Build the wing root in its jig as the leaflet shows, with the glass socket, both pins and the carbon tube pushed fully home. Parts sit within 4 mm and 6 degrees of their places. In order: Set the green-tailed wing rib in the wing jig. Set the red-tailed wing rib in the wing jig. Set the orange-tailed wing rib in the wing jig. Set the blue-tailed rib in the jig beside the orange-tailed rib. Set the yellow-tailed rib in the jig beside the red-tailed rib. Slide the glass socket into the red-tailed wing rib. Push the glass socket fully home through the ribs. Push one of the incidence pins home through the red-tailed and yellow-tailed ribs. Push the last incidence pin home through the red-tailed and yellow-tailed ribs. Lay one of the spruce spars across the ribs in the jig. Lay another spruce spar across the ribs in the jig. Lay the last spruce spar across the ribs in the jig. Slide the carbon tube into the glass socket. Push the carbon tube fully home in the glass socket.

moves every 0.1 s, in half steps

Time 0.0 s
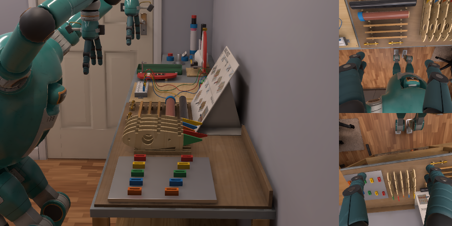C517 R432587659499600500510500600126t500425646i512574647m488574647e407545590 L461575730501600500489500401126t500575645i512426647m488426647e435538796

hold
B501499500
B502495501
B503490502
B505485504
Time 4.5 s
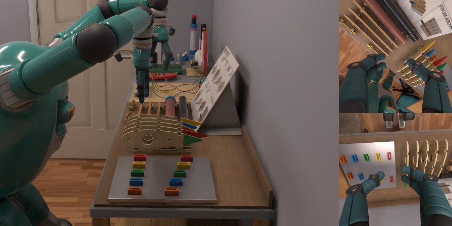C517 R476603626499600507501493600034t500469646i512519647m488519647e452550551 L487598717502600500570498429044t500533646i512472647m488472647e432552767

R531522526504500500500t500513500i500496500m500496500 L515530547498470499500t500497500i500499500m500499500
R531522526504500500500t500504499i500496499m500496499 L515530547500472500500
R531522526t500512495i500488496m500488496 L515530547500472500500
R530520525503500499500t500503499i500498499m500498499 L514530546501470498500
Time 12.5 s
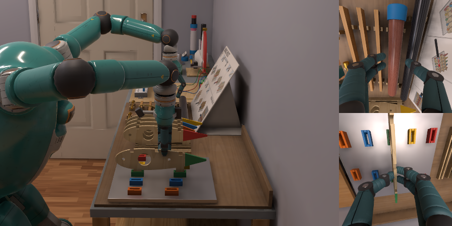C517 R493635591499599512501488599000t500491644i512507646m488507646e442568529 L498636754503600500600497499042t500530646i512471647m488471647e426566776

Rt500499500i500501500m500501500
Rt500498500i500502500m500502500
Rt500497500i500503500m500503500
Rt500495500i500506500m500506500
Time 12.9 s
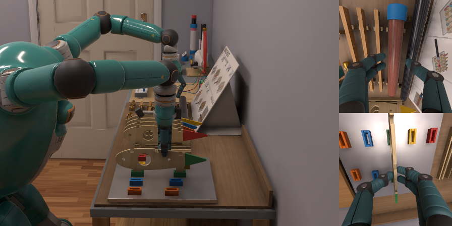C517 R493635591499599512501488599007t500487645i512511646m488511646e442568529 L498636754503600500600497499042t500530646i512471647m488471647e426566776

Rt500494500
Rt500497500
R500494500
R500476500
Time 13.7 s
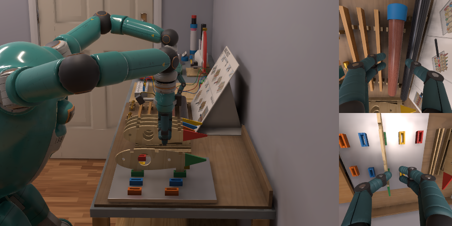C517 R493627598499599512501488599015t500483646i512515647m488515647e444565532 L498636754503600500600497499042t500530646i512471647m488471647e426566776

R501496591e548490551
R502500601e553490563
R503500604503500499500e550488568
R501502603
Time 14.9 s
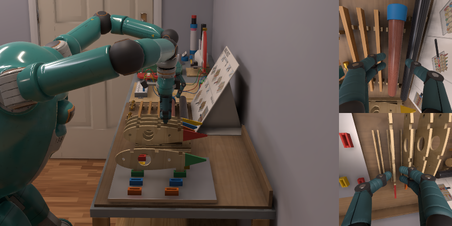C517 R493629652499599512501488599015t500483646i512515647m488515647e467563574 L498636754503600500600497499042t500530646i512471647m488471647e426566776

hold
hold
hold
hold
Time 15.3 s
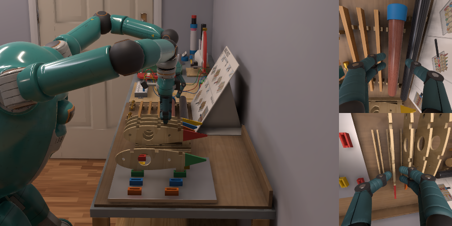C517 R493630652499599513501487599015t500483646i512515647m488515647e467564574 L498636754503600500600497499042t500530646i512471647m488471647e426566776

hold
hold
R500514500
R500526500
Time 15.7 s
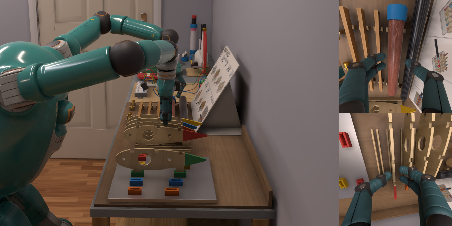C517 R493631652499599513501487599015t500483646i512515647m488515647e468564574 L498636754503600500600497499042t500530646i512471647m488471647e426566776

R500530500
R500524500
R499522502
R497520501
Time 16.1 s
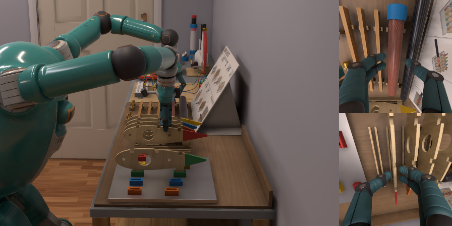C517 R493637652499599513501487599015t500483646i512515647m488515647e469567574 L498636754503600500600497499042t500530646i512471647m488471647e426566776

R498512499
hold
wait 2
Rt500506500i500495500m500495500
hold
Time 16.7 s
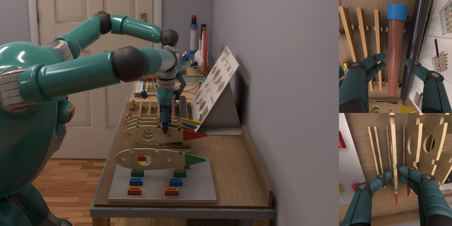C517 R493638652499599513501487599015t500483646i512515647m488515647e469568574 L498636754503600500600497499042t500530646i512471647m488471647e426566776

Rt500506500i500495500m500495500
Rt500506500i500495500m500495500
Rt500506500i500495500m500495500
Rt500502499i500499499m500499499
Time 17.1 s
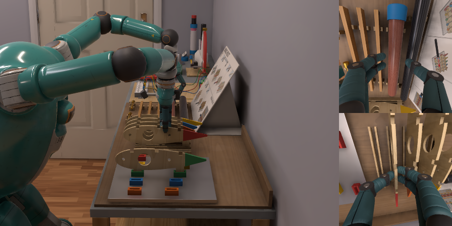C517 R493638652499599513501487599004t500490646i512510647m488510647e469568574 L498636754503600500600497499042t500530646i512471647m488471647e426566776

R500502500500502500500t500513493i500490495m500490495
Rt500523485i500482490m500482490
Rt500530480i500476487m500476487
hold
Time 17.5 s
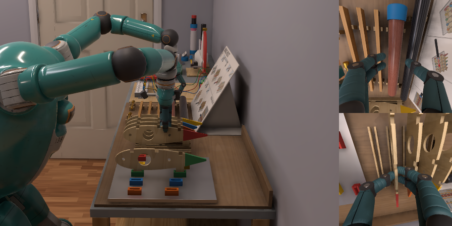C517 R493638652499599513501487599000t500492645i512509646m488509646e469568574 L498636754503600500600497499042t500530646i512471647m488471647e426566776

R500490500t500528482
R500474500
R500454496e491474495
R500442487e486466488
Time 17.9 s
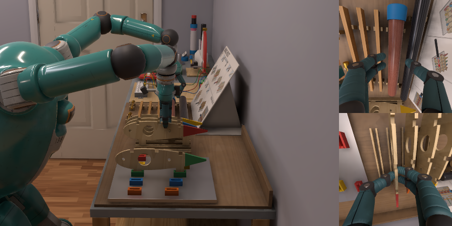C517 R493634652499599513501487599000t500492645i512509646m488509646e468565573 L498636754503600500600497499042t500530646i512471647m488471647e426566776

R499448463
R498470433499500502500
R499490413
R499498406498500504500e470500425
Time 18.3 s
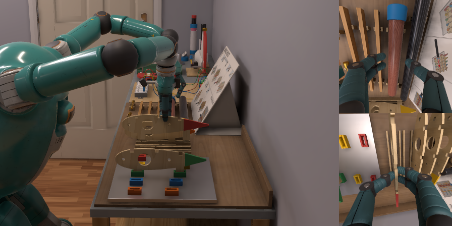C517 R493625642499599513502487599000t500492645i512509646m488509646e463562562 L498636754503600500600497499042t500530646i512471647m488471647e426566776

R499500413e471500436
R499502427e471502444
R499512443
R499520468
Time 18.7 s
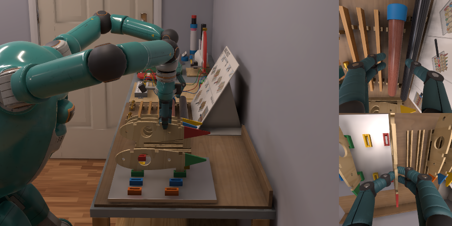C517 R493626623498599512502488599000t500492645i512509646m488509646e457563549 L498636754503600500600497499042t500530646i512471647m488471647e426565776

R500520487
R501510498497500501500
R500502500
hold
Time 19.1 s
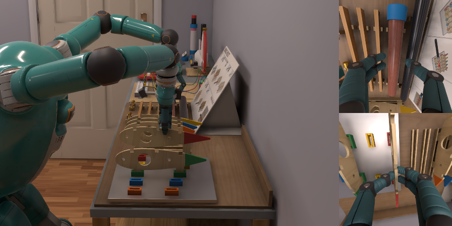C517 R493629621497599511502489599000t500492645i512509646m488509646e457564548 L498636754503600500600497499042t500530646i512471647m488471647e426565776

hold
R500502500
R501506498503498499500
R499510497
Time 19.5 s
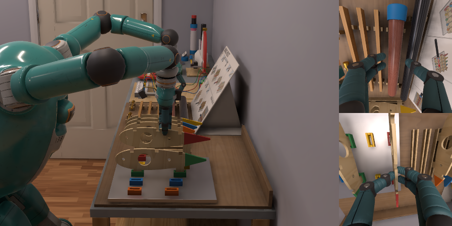C517 R493630620498599512501488599000t500492645i512509646m488509646e457564548 L498636754503600500600497499042t500530646i512471647m488471647e426565776

R499512497503500499500
R501512498
R500510500
R500510500
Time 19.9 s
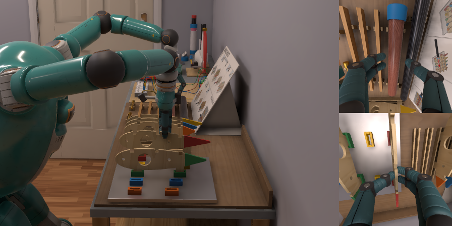C517 R493632620498599513501487599000t500492645i512509646m488509646e457566547 L498636754503600500600497499042t500530646i512471647m488471647e426565776

R500512500t500527483
R500512500
R500512500
R500508500
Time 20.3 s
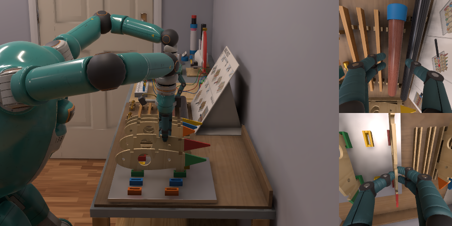C517 R493635620498599513501487599000t500492645i512509646m488509646e457567547 L498636754503600500600497499042t500530646i512471647m488471647e426565776

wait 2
R500500500t500521488i500482491m500482491
Rt500507497i500494498m500493498
Rt500499500i500501500m500501500
Rt500498500i500502500m500502500
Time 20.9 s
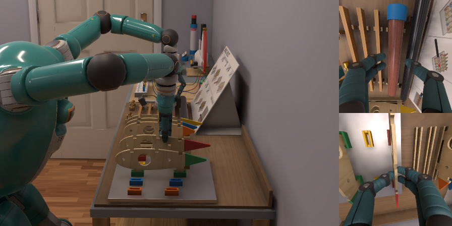C517 R493635620498599513501487599003t500490645i512510647m488510647e457567547 L498636754503600500600497499042t500530646i512471647m488471647e426565776

Rt500498500i500503500m500503500
Rt500497500i500504500m500504500
Rt500494500i500504500m500505500
Rt500495500m500503500
hold
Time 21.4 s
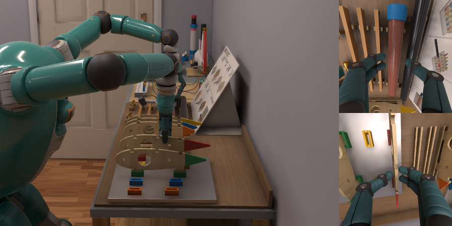C517 R493635620498599513501487599013t500485645i512515647m488515646e457567547 L498636754503600500600497499042t500530646i512471647m488471647e426565776

hold
R500496500
R500478500
R500460504
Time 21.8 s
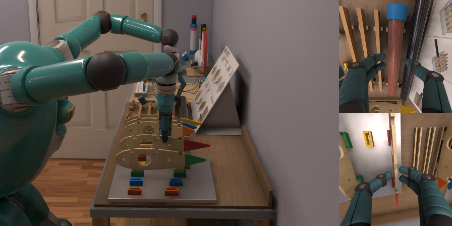C517 R493633620498599513501487599015t500484645i512515647m488515647e457567547 L498636754503600500600497499042t500530646i512471647m488471647e426565776

R500460525e503474520
R500470550
R501484578
R501496598501500498500
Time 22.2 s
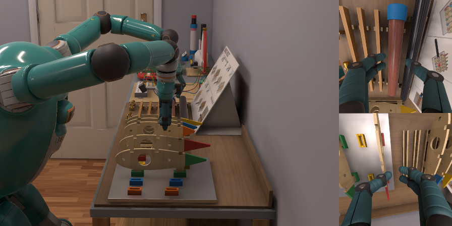C517 R493627628498599513501487599015t500484645i512515647m488515647e460563555 L498636754503600500600497499042t500530646i512471647m488471647e426566776

R501500607
R502498610e532496597
R501498603e523494592
R501502591e516498584
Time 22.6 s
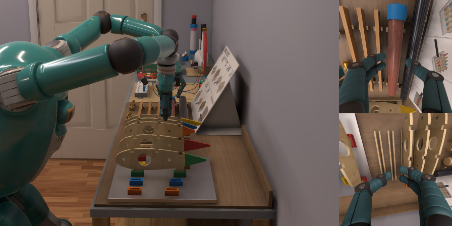C517 R493626654499599513501487599015t500484645i512515647m488515647e467562575 L498636754503600500600497499042t500530646i512471647m488471647e426565776

R501514562
R501522532500498500500
R501514512
R501506503
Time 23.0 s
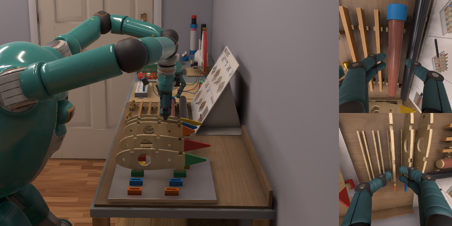C517 R493630663498599513500487599015t500484645i512515647m488515647e469564584 L498636754503600500600497499042t500530646i512471647m488471647e426565776

hold
hold
R500512500501500498500
R500526500
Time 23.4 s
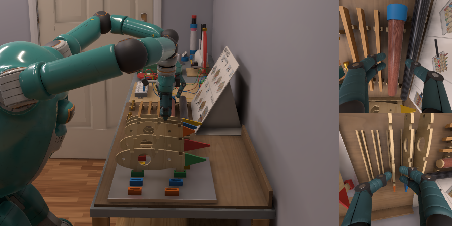C517 R493631663499599513500487599015t500484645i512515647m488515647e469565584 L498636754503600500600497499042t500530646i512471647m488471647e426565776

R500528500501502498500
R500526500
R500522500
R498520499
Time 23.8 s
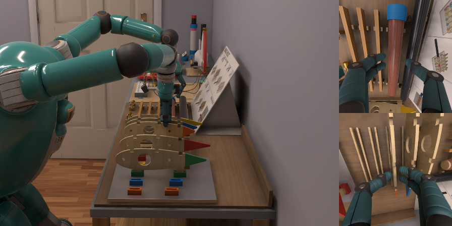C517 R493636663500599514501486599015t500484645i512515647m488515647e470567584 L498636754503600500600497499042t500530646i512471647m488471647e426565776

R500512500
hold
hold
hold
Rt500505500i500495500m500495500
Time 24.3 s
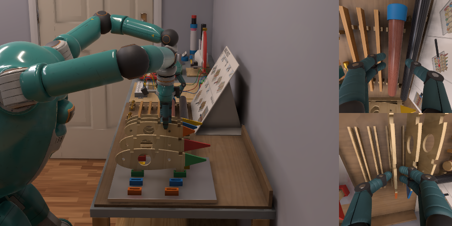C517 R493638663500599513501487599015t500484645i512515647m488515647e470568584 L498636754503600500600497499042t500530646i512471647m488471647e426565776

hold
Rt500505500i500495500m500495500
Rt500505500i500495500m500495500
Rt500505500i500495500m500495500
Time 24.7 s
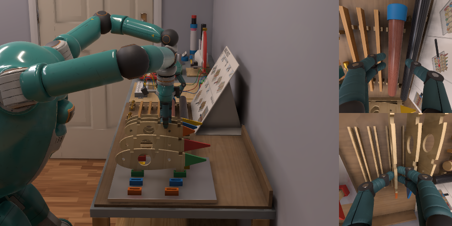C517 R493638663500599514501487599004t500489646i512510647m488510647e470568584 L498636754503600500600497499042t500530646i512471647m488471647e426565776

Rt500501500i500499500m500499500
Rt500511494i500491496m500491496
Rt500522487i500483491m500483491
Rt500529481i500477487m500477487
hold
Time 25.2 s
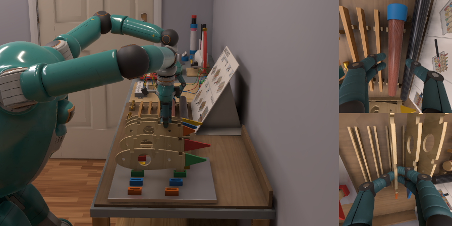C517 R493638663500599513501487599000t500492645i512508646m488509646e470568584 L498636754503600500600497499042t500530646i512471647m488471647e426565776

R498488499i500477488m500477488
R498468499
R500444500t500527483e491470500
R500420500e486456504
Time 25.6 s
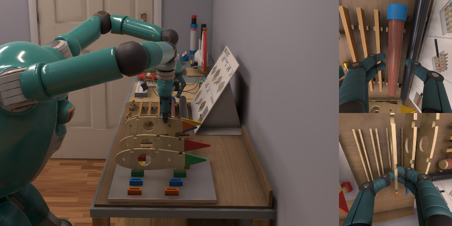C517 R493632663500599513501487599000t500492644i512508646m488508646e469565583 L498636754503600500600497499042t500530646i512471647m488471647e426565776

R499404497e483450502
R498400487
R499418461
R499460422
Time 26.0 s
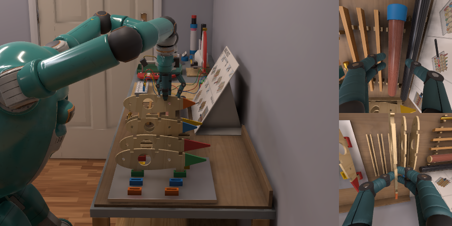C517 R492612659500599514501486599000t500492644i512508646m488508646e466556580 L498636754503600500600497499042t500530646i512471647m488471647e426566776

R499490397499500502500e480496412
R500500391e474500409
R499500393e469504410
R499500393497498501500e466508416
